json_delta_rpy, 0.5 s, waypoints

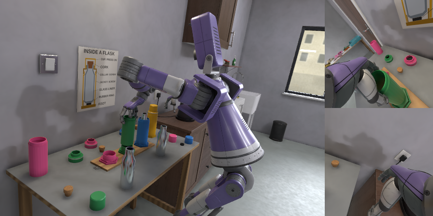R 468 -351 173, 1 -1 -100, 93 -36 1, 85, tips 14 -3 124, 24 96 126, 7 97 125, -10 40 66. L 437 183 201, -1 0 -100, -26 -96 0, 65, tips 15 -7 125, 24 -87 125, 6 -87 125, -10 -42 56. Base. Camera -246 1052 571, 47 -85 -24, -85 -51 13

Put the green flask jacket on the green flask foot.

{"right": {"position": {"x": 0.0, "y": -0.1, "z": 0.1}, "thumb": {"thumb_x": 0.0, "thumb_y": 0.1, "thumb_z": 0.0}, "index": {"index_x": 0.5, "index_y": -0.7, "index_z": 0.0}, "middle": {"middle_x": 0.0, "middle_y": 0.2, "middle_z": 0.0}, "ring": {"ring_x": 0.0, "ring_y": -0.2, "ring_z": -0.4}}, "left": {"position": {"x": -1.3, "y": -2.0, "z": -18.2}, "grip": 0.52, "thumb": {"thumb_x": 1.1, "thumb_y": -27.0, "thumb_z": -3.1}, "index": {"index_x": -1.6, "index_y": 13.2, "index_z": 0.1}, "middle": {"middle_x": 0.1, "middle_y": 14.3, "middle_z": -2.1}, "ring": {"ring_x": 0.0, "ring_y": 0.4, "ring_z": 0.7}}}
